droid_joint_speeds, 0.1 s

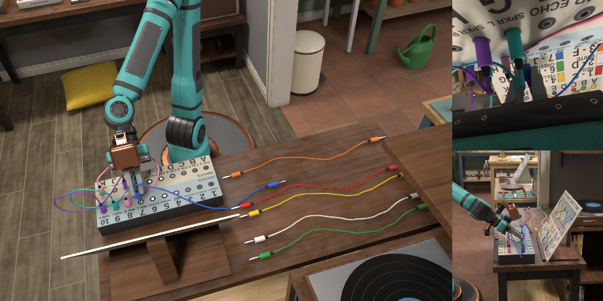R joints 17 -23 137 61 33 -79, 547 -41 891, 77 26 -59, -31 95 0, 13. Camera 1148 280 1726, -67 -7 -74, -5 100 -6

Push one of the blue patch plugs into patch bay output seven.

[0.00, 0.04, 0.07, 0.15, -0.05, -0.18, 1.00]
